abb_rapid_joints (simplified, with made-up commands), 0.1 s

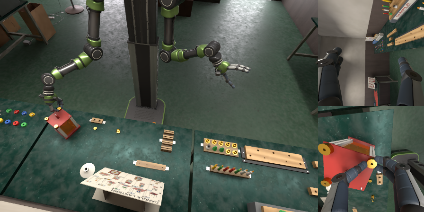R joints 38 13 76 27 -58 135, 514 -509 186, 0 0 -100, -100 2 0, 16, tips 0 -17 145, 12 16 146, -12 16 146. L joints 60 -5 132 0 -85 0, 340 664 512, 49 86 -14, -8 -12 -99, 126, tips 0 75 145, 12 -74 147, -12 -74 147. Torso joints 832. Base. Camera 1081 280 1176, -58 -6 -81, -14 99 3
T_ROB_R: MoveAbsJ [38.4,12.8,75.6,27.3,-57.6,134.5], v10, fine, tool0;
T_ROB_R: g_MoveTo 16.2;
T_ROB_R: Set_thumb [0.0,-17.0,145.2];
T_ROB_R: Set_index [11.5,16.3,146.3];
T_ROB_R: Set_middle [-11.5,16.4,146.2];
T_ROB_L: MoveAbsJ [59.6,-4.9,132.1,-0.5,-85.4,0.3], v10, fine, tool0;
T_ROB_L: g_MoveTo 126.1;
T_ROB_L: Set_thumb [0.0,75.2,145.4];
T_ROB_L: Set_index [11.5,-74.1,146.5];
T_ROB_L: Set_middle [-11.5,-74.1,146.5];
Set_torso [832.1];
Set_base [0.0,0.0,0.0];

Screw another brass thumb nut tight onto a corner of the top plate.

T_ROB_R: MoveAbsJ [40.2,15.2,72.5,35.3,-67.0,115.9], v400, fine, tool0;
T_ROB_R: g_MoveTo 17.7;
T_ROB_R: Set_thumb [0.0,-18.6,145.2];
T_ROB_R: Set_index [11.5,17.8,146.3];
T_ROB_R: Set_middle [-11.5,17.9,146.2];
Set_base [0.1,0.0,0.0];
